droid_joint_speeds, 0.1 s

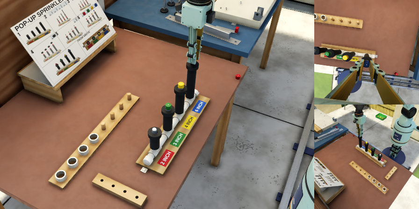R joints 22 29 112 0 39 -23, 666 -256 269, 0 0 -100, 0 -100 0, 21. Torso joints 165. Camera 252 834 1109, 34 -64 -69, -88 -47 0

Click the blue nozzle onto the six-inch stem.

[0.00, 0.01, -0.02, 0.00, 0.01, 0.00, 0.93, 0.000]
